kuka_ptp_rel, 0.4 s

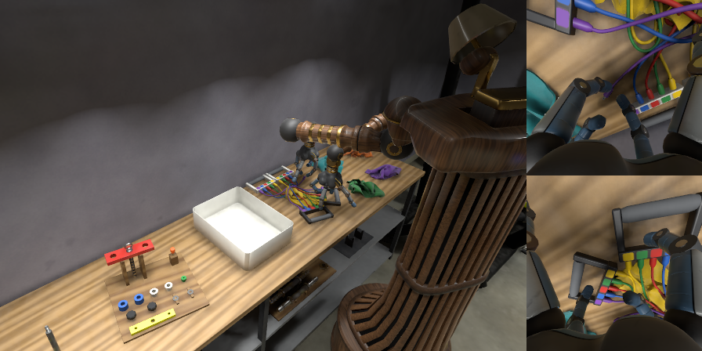R joints -14 82 -112 88 81 -68 60, 447 283 55, 0 0 -100, 71 70 0, 163, tips 0 -148 155, 79 1 179, 0 35 132, -80 0 179. L joints 46 82 -111 89 81 -72 -2, 705 306 61, -4 5 -100, -68 73 6, 163, tips 0 148 155, 20 0 179, 0 -34 132, -19 0 179. Torso joints 399. Base. Camera -903 1095 1170, 80 -26 -54, -28 -96 5

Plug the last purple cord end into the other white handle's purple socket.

R: PTP_REL {A1 0.07, A2 -1.81, A3 -0.81, A4 -1.88, A5 -1.03, A6 0.99, A7 -4.11}
R: GRIP(162.7)
L: GRIP(163.2)
